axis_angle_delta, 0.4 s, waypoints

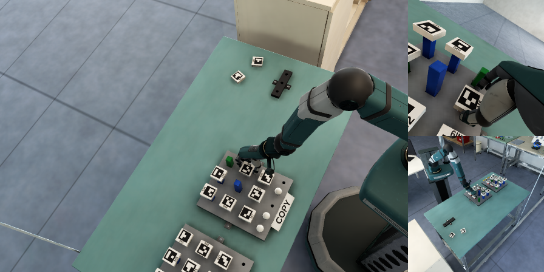R 484 317 63, -7 24 -97, 96 27 0, 27, tips 15 17 125, 15 74 126, 7 44 63. Base. Camera 101 644 1322, 42 -22 -88, -68 -72 -15

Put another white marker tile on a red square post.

position: 0.0 0.0 -0.1; rotation: -0.18 -0.20 0.96 0.4; gripper: 4.0; thumb: 0.0 -1.1 0.0; index: 0.0 1.2 0.0; middle: 0.0 -0.1 0.5
base: 0.0 0.0 0.0
